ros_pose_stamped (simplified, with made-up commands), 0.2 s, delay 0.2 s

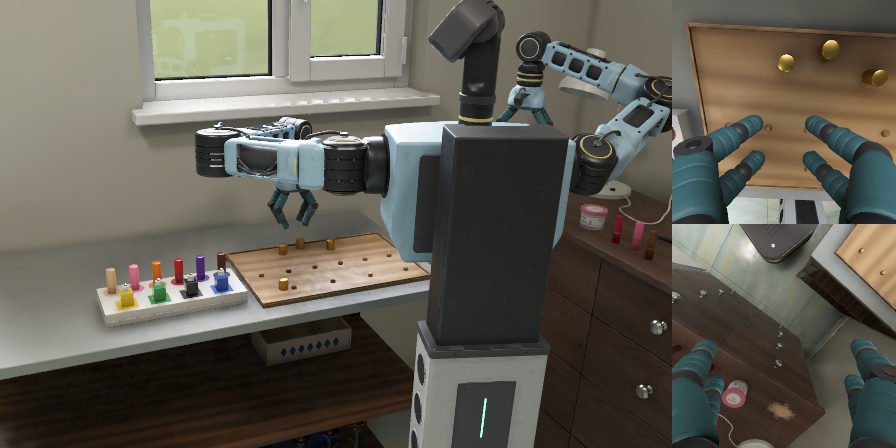R 422 -240 1121, 0 0 -100, 57 82 0, 112, tips 19 -66 131, 19 66 131, -19 66 131, -19 -66 131. L 468 305 908, -1 1 -100, 34 -94 -1, 35, tips 18 26 131, 19 -26 131, -19 -26 131, -19 26 131. Base. Camera -1201 407 1552, 92 -12 -36, -11 -99 3
right_pose: {position: {x: 0.4223, y: -0.2398, z: 1.1213}, orientation: {x: -0.301, y: -0.954, z: 0.001, w: 0.001}}
right_gripper: {position: 0.1117}
right_thumb: {thumb_x: 0.0186, thumb_y: -0.0659, thumb_z: 0.1312}
right_index: {index_x: 0.0186, index_y: 0.0657, index_z: 0.1312}
right_middle: {middle_x: -0.0186, middle_y: 0.0657, middle_z: 0.1312}
right_ring: {ring_x: -0.0186, ring_y: -0.0657, ring_z: 0.1312}
left_pose: {position: {x: 0.4683, y: 0.3054, z: 0.9078}, orientation: {x: -0.985, y: -0.173, z: 0.005, w: 0.004}}
left_gripper: {position: 0.0354}
left_thumb: {thumb_x: 0.0184, thumb_y: 0.0258, thumb_z: 0.1313}
left_index: {index_x: 0.0186, index_y: -0.0258, index_z: 0.1312}
left_middle: {middle_x: -0.0186, middle_y: -0.0257, middle_z: 0.1312}
left_ring: {ring_x: -0.0186, ring_y: 0.0258, ring_z: 0.1311}
base: {forward: 0.0000, left: 0.0000, turn_left: 0.000}

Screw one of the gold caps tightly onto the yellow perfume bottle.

right_pose: {position: {x: 0.4223, y: -0.2403, z: 1.1211}, orientation: {x: -0.301, y: -0.954, z: 0.001, w: 0.001}}
left_pose: {position: {x: 0.5258, y: 0.2171, z: 0.8827}, orientation: {x: -0.994, y: -0.109, z: 0.002, w: 0.000}}
left_gripper: {position: 0.0356}
left_thumb: {thumb_x: 0.0184, thumb_y: 0.0259, thumb_z: 0.1312}
left_index: {index_x: 0.0186, index_y: -0.0264, index_z: 0.1312}
left_middle: {middle_x: -0.0186, middle_y: -0.0264, middle_z: 0.1315}
left_ring: {ring_x: -0.0186, ring_y: 0.0258, ring_z: 0.1315}
base: {forward: -0.0001, left: 0.0001, turn_left: 0.000}
